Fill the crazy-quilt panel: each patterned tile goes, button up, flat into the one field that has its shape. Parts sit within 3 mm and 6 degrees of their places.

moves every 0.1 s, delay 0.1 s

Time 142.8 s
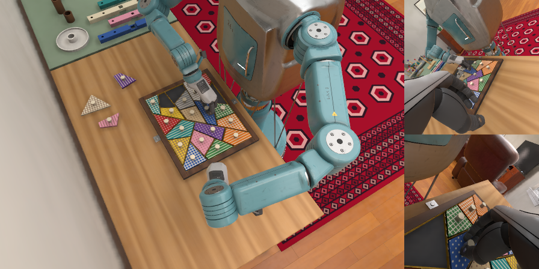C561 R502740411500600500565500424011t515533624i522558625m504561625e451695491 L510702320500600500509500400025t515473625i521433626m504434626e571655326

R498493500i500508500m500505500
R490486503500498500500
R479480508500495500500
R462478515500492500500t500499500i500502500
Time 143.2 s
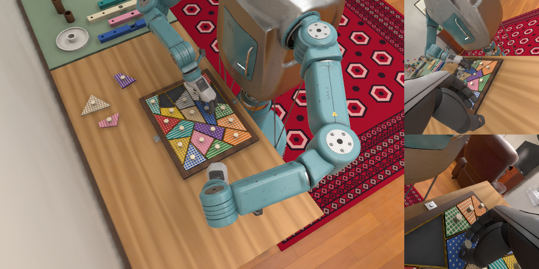C561 R501737411500600500565500424023t515528624i522565625m504566625e450693491 L510702320500600500509500400025t515473625i521433626m504434626e571655326

R447480521500489500500
R438483524500488500500
R436487525501487500500
R436491525501487500500
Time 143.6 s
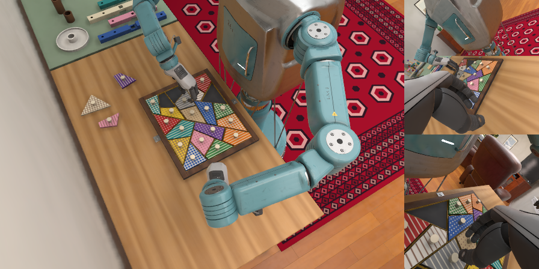C561 R477728420500600500577500436024t515527624i522567625m504566625e443682504 L510702320500600500509500400025t515473625i521433626m504434626e571655326

R435493525500486500500
R435496525500486500500
R435499525500486500500
R436500525501486501500
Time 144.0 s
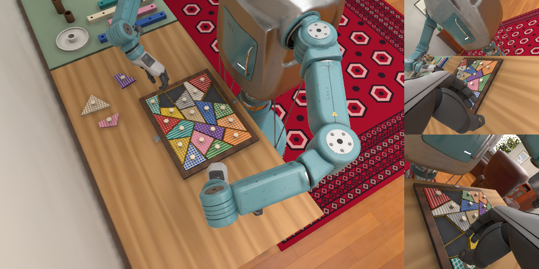C561 R453725429500600500586499450024t515527624i522567625m504566625e441678508 L510702320500600500509500400025t515473625i521433626m504434626e571655326

R436501525501487501500
R440501523501487501500
R446501520501489501500
R463501513501492501500
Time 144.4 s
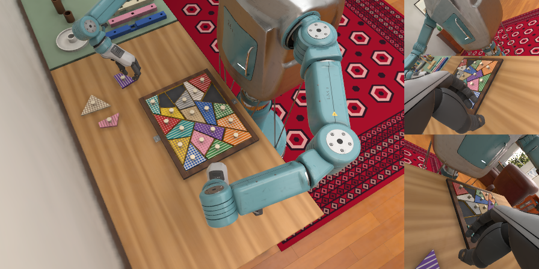C561 R427725439501600500594499467024t515527624i522567625m504566625e440674502 L510702320500600500509500400025t515473625i521433626m504434626e571655326

R480501508501495501500
R492501503
hold
hold
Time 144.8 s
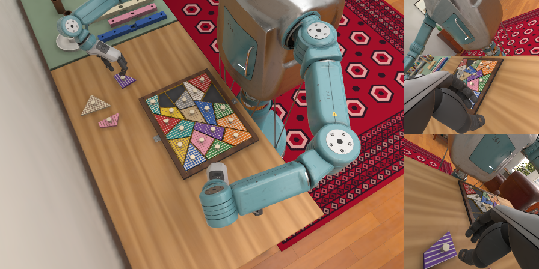C561 R416725443501600500597499475024t515527624i522567625m504566625e440671494 L510702320500600500509500400025t515473625i521433626m504434626e571655326

hold
hold
R502515506e500504507
R504530511500500501500e502511511
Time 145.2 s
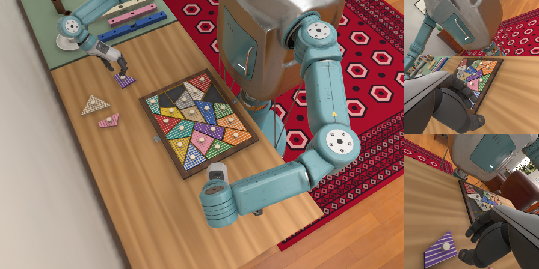C561 R416725443501600500597499475024t515527624i522567625m504566625e440671494 L510702320500600500509500400025t515473625i521433626m504434626e571655326

R504536512e504515509
R503532508t500503500i500499500m500498500
R501524504t500505500i500496500m500495500
R500514501t500505500
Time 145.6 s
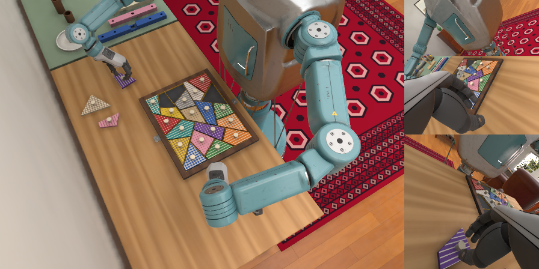C561 R418738447500600500597500475024t515527624i522567625m504566625e441676497 L510702320500600500509500400025t515473625i521433626m504434626e571655326

R500506500t500505500i500496500m500495500
Rt500504500i500496500m500495500
Rt500504500m500495500
Rt500504500i500496500m500495500
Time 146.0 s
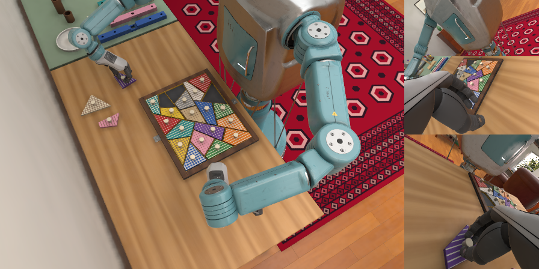C561 R417742447500600500597500475013t515533624i522562625m504560625e442678496 L510702320500600500509500400025t515473625i521433626m504434626e571655326

Ri500498500m500495500
Rt500499500i499501500m500497500
Rt500505498i499498499m500500499
R500496500
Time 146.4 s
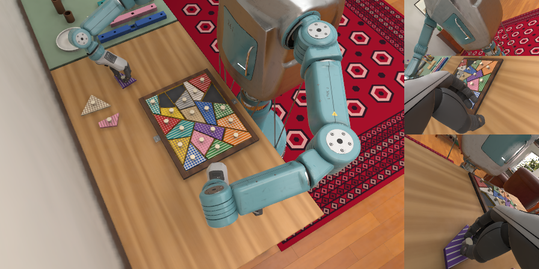C561 R417742447500600500597500475008t515535625i521561625m504555626e442678496 L510702320500600500509500400025t515473625i521433626m504434626e571655326

R500490500t500506498i500496499m500500499
R502482499500502500500t500504499
R506474498500505500500
R515473495500513500500
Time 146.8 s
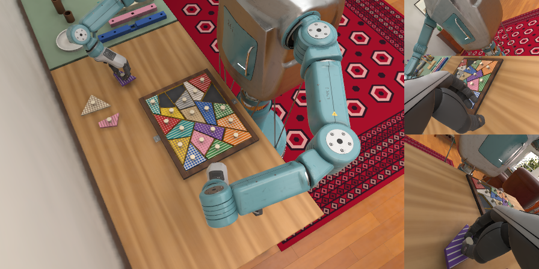C561 R418735447499600500596501472007t515536624i521560625m504556625e440675500 L510702320500600500509500400025t515473625i521433626m504434626e571655326

R527478491500525500500e500499543
R538487488500535500500e504502551
R546494486500541499500
R548499485499543499500
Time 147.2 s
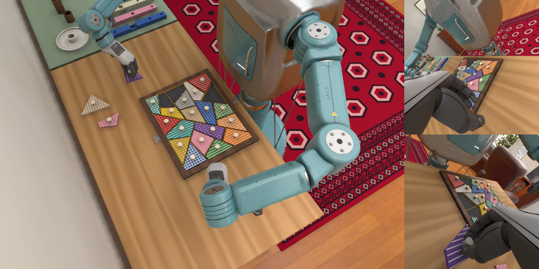C561 R430729443498600501579502439007t515536624i521560625m504556625e441675514 L510702320500600500509500400025t515473625i521433626m504434626e571655326

R547500485499542499500
R546500486499540499500
R545500486499538500500e510512514
R544500486499537500500e514528503
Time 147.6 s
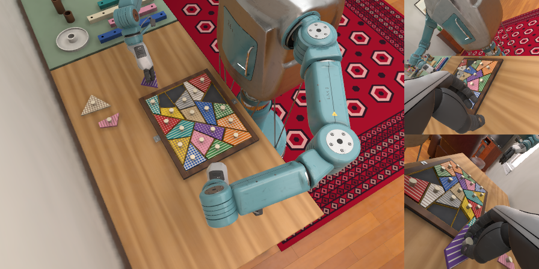C561 R449729438499600502532502405007t515536624i521560625m504556625e444677529 L510702320500600500509500400025t515473625i521433626m504434626e571655326

R543502485499539499500e515538491
R542504485499540500500
R533509488498532500500
R521515492498522500500
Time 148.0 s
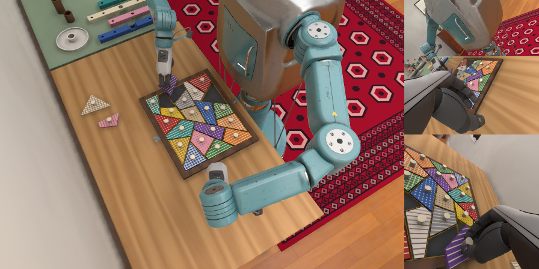C561 R469731431500600501474501403007t515536624i521560625m504556625e452694523 L510702320500600500509500400025t515473625i521433626m504434626e571655326

R510518496500511500500
R504516499500504500500
R501510500
hold
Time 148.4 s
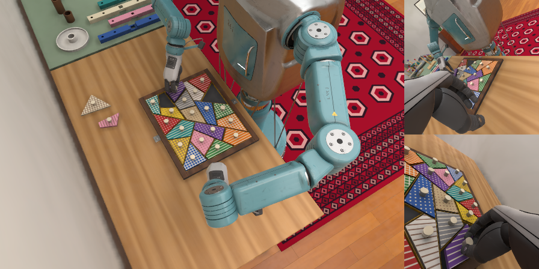C561 R471737431500600500465500407007t515536624i521560625m504556625e455699522 L510702320500600500509500400025t515473625i521433626m504434626e571655326

hold
hold
R499501501500502501500
R499503502500503501500
R500507502500502500500
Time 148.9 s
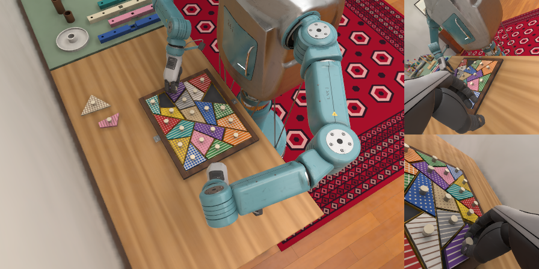C561 R471737431500600500463500407007t515536624i521560625m504556625e456699522 L510702320500600500509500400025t515473625i521433626m504434626e571655326

R500510501
R500508500
hold
hold
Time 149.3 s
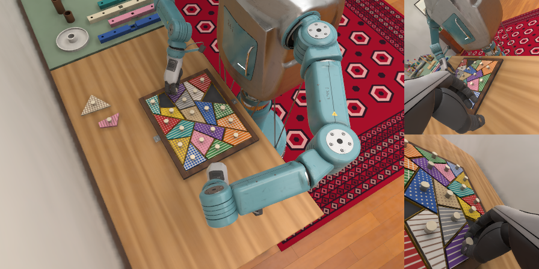C561 R471740431500600500462500407007t515536624i521560625m504556625e457700523 L510702320500600500509500400025t515473625i521433626m504434626e571655326

R500500500t501503499i500497499
Rt500501500i500499500
Rt500499500i500501500m500501500
Rt500498500i500502500m500502500
R500499500t500498500i500502500m500503500
Rt500497500i500503500m500503500
R500496500t500494500i500506500m500507500
R498493500t500494500i500505500m500508500
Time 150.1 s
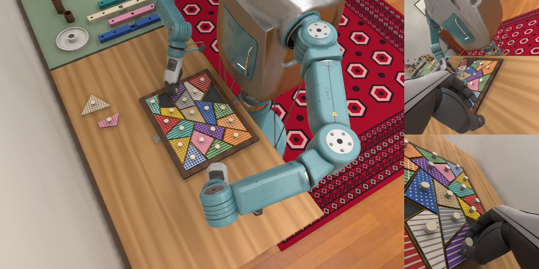C561 R471740431500600500462500407013t514533624i521563625m504559625e457700523 L510702320500600500509500400025t515473625i521433626m504434626e571655326

R491486499500501500500i500502500
R480480497500502500500t501497500
R464478495500503500500
R449480493500504500500
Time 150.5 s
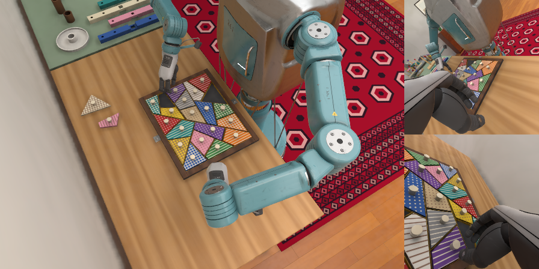C561 R466733430500600500461500408024t515528624i521567625m504566625e454698522 L510702320500600500509500400025t515473625i521433626m504434626e571655326

R440483492500504500500e484478498
R438487492500505500500e486480496
R437490492500505500500
R438493492500505500500
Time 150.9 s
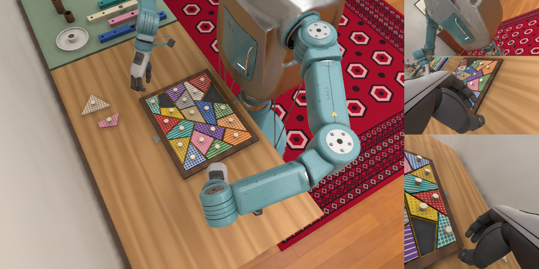C561 R438727426500600501454501411024t515527624i521566625m504567625e447688520 L510702320500600500509500400025t515473625i521433626m504434626e571655326

R438495491499505501500
R438498491500505501500
R437500492500505501500
R438500492500505501500
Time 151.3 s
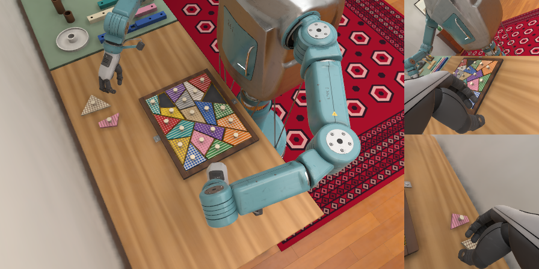C561 R415725423500600501449501414024t515527624i521566625m504567625e445685515 L510702320500600500509500400025t515473625i521433626m504434626e571655326

R442500493500504501500
R449500494500504501500
R465501496
R481501497
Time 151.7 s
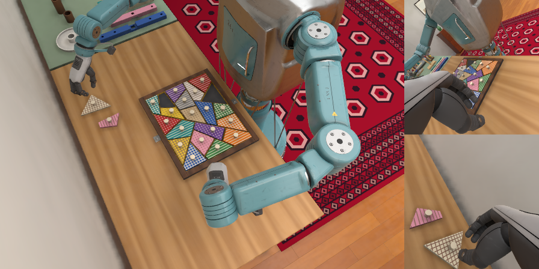C561 R391725420501600501444501417024t515527624i521566625m504567625e442680501 L510702320500600500509500400025t515473625i521433626m504434626e571655326

R493501499500501501500
R498500500
hold
hold
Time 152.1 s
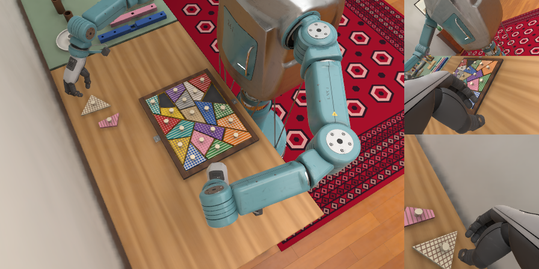C561 R389725419500600500443500418024t515527624i521566625m504567625e442680499 L510702320500600500509500400025t515473625i521433626m504434626e571655326

R505516496
R510530493
R511537493e506514497
R507532495t500503500i500498500m500498500e505510496
